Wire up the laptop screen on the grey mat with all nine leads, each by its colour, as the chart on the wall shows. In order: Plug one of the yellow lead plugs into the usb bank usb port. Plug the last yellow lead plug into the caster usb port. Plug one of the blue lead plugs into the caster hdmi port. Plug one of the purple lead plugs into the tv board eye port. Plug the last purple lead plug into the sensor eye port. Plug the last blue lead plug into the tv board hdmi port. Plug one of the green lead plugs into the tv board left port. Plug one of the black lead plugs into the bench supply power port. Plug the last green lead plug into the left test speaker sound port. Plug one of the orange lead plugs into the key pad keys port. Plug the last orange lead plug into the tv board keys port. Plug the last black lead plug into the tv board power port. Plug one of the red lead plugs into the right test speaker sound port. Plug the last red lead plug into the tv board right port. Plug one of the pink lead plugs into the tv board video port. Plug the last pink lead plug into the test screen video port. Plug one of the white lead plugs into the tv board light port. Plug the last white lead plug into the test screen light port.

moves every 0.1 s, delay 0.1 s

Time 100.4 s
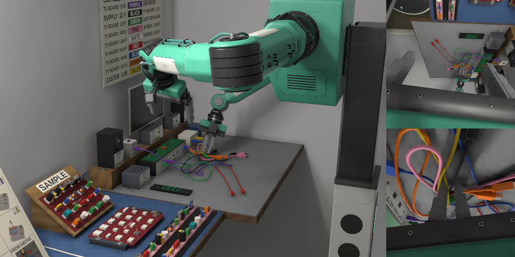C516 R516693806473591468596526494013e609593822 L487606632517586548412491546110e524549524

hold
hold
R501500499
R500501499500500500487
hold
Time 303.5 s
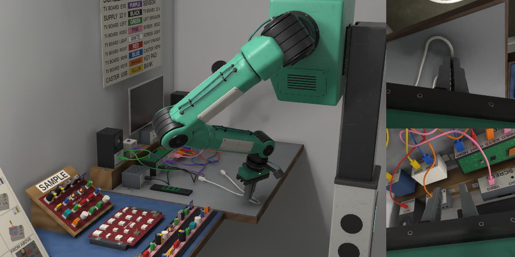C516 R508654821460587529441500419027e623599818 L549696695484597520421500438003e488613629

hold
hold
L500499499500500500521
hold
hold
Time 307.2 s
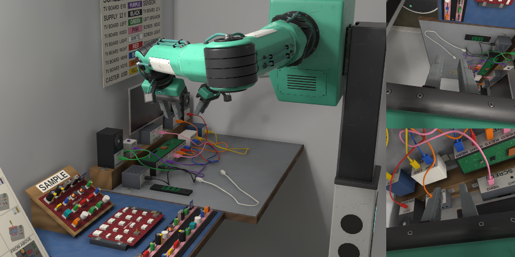C516 R508654821460587530441500419027e623599818 L488606631523586545411500546024e521549525

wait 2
L501500500
hold
L501500500
hold
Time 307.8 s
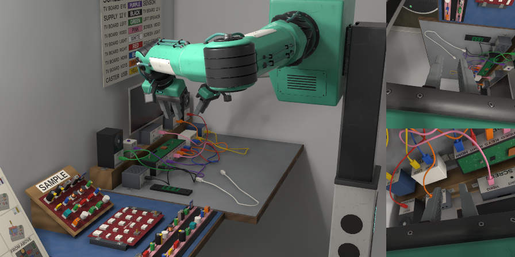C516 R508654821460587530441500419027e623599818 L489606632523586545411500546024e521549525

hold
R502502489500501500500
R503505476500502500500
R504509462500503500500
R505511453500503500500
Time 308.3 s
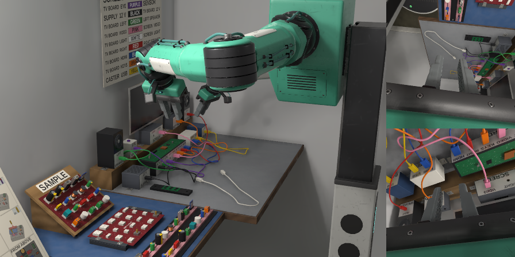C516 R508655816460587530440500420027e622602817 L489606632523586545411500546024e521549525

R505512448500504500500
R505512446500504500500
R505512447500504500500
R505513447500504500500
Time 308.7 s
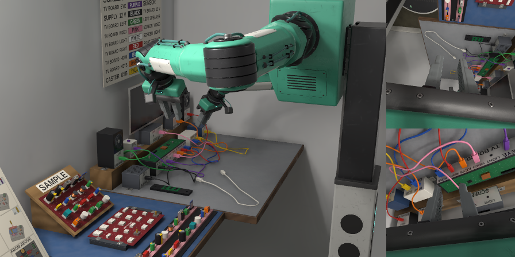C516 R510660794462587532436500423027e619613808 L489606632523586545411500546024e521549525

R505513446500504500500e485529472
R505513446500504500500e485527470
R505512447500504500500e486527467
R505512447500504500500e486526464
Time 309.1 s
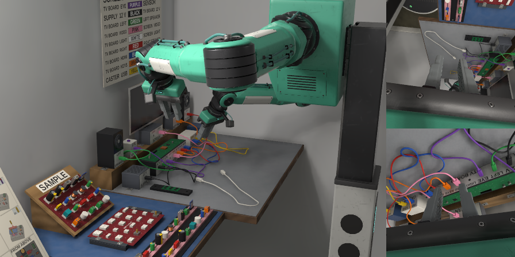C516 R511666771464586535431500428027e613626796 L489606632523586545411500546024e521549525

R505513447500504500500e486525463
R505515449500504500500e488522463 L502499501
R502525462500503500500e492516469
R498535478500502500500e496510478
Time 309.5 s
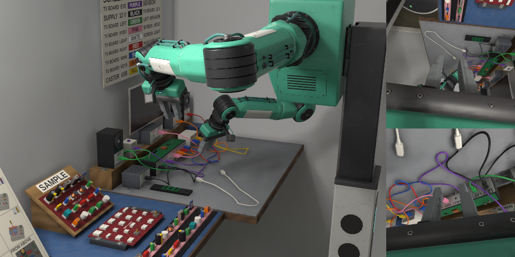C516 R512672748466586537426500433027e607637780 L489606631523586545411500546024e521549525

R497534493e499506489
R497525502
R499513504
hold
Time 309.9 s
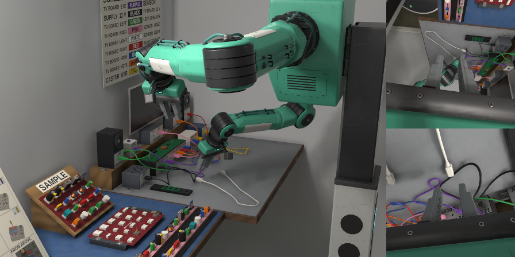C516 R510685742467586538425501434027e606640774 L489606632523586545411500546024e521549525

hold
hold
hold
hold
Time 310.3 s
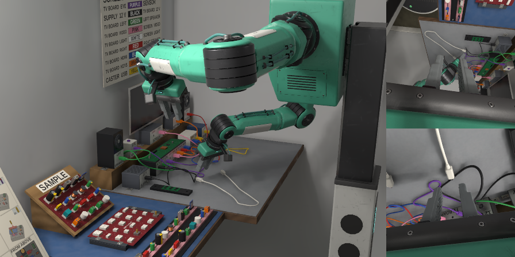C516 R510687743467586538425500434027e606640774 L489606631523586545411500546024e521549525

R500500502
hold
R501499501
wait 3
R500507502499498500500
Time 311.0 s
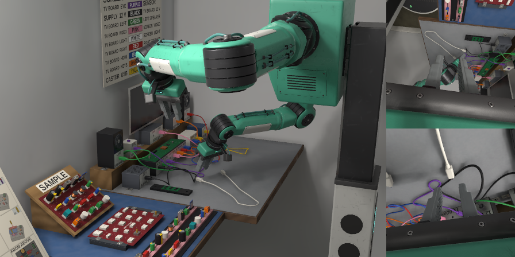C516 R510687743467586538425500434027e606640774 L489606632523586545411500546024e521549525

R499515503499497500497
R499519503499496500500
R499520503
R499518503500498501500
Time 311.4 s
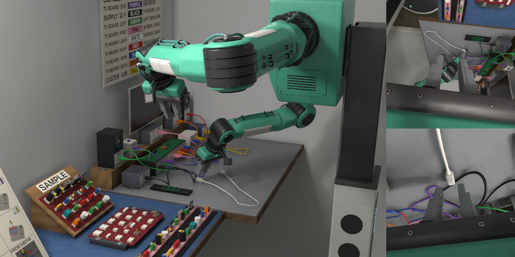C516 R509692744466587536428500431024e607640775 L489606632523586545411500546024e521549525

R499513501
R500506501
R501501501
hold
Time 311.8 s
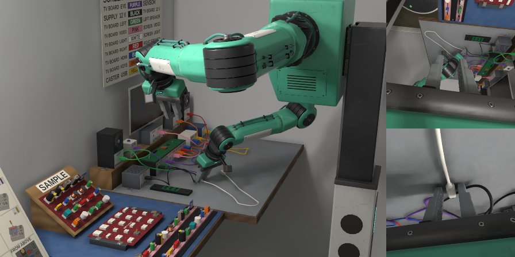C516 R509698744464587535429499430024e607640774 L489606632523586545411500546024e521549525

hold
R501499500500500500476
hold
hold
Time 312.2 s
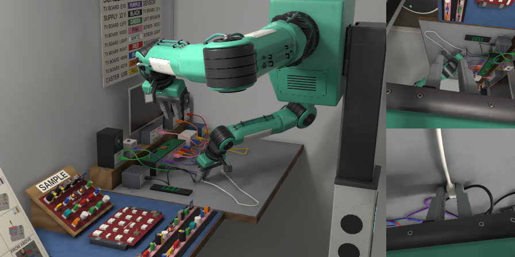C516 R509698744465587535429500430012e607640774 L489606632523586545411500546024e521549525

R501500501
R501498501e497498503
R501488502
R499475503500498500500
R498462507499493500500
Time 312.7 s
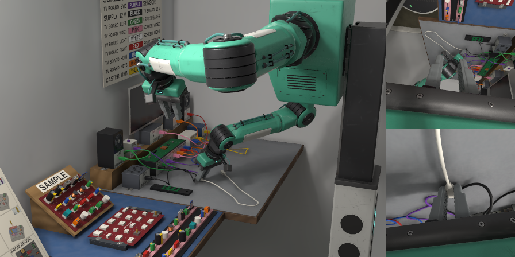C516 R509696745464587535429500430012e607639775 L489606632523586545411500546024e521549525

R497453514499489499500e496484529
R494452523500487499500e495478537
R491457532500486499500
R489471542499486500500
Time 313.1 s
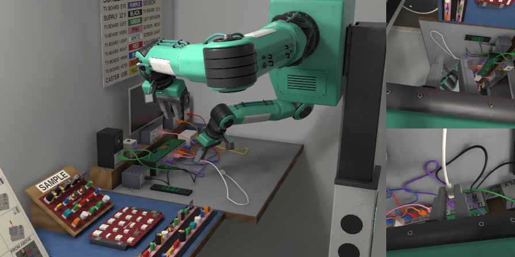C516 R507678750461587529440500420012e606633787 L489606631523586545411500546024e521549525

R488484550499486500500
R486497550499488500500
R484507544500490500500
R483520529500494500500
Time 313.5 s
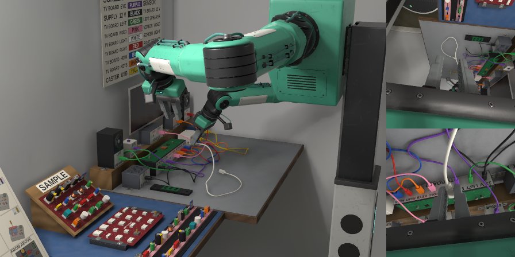C516 R502670770456588520458499409012e609620802 L489606632523586545411500546024e521549525

R484529516
R484534508e487509491
R485534506
R488529505
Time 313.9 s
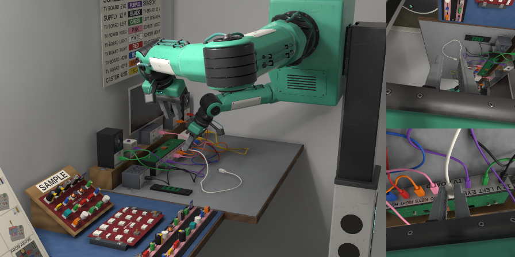C516 R494682779456588517463499407012e605620802 L489606632523586545411500546024e521549525

R491522504
R496512502
hold
hold
